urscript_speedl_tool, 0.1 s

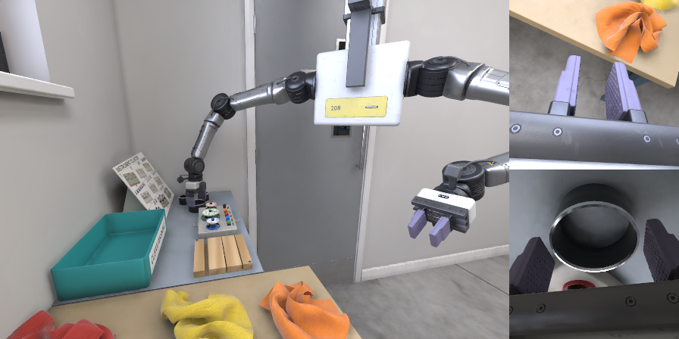R -286 394 1065, 0 100 0, 30 0 96, 94. L 349 238 437, -75 50 -43, -50 0 87, 29. Base. Camera 1292, 0 22 98, 100 1 0

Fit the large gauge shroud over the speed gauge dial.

speedl(in_tool([0.000, 0.004, 0.028, 0.04, 0.03, 0.01]), a=5) # right
rq_move(109) # right
speedl(in_tool([0.000, 0.000, 0.000, 0.00, 0.00, 0.00]), a=5) # left
rq_move(177) # left
set_base([0.000, 0.000, 0.00])
